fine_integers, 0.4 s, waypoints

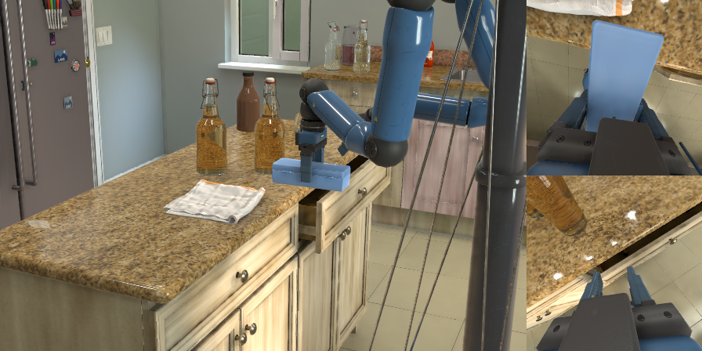R 364 -256 1011, 62 -25 -74, -38 -92 0, 46. L 380 4 1001, 0 0 -100, 4 -100 0, 82. Base. Camera -324 1797 1579, 41 -86 -29, -90 -43 0
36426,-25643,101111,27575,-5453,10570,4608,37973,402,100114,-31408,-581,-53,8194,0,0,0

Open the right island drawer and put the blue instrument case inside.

36434,-25599,101116,27570,-5450,10566,4608,37988,444,100183,-31413,-582,-49,7216,-4886,-5362,-359
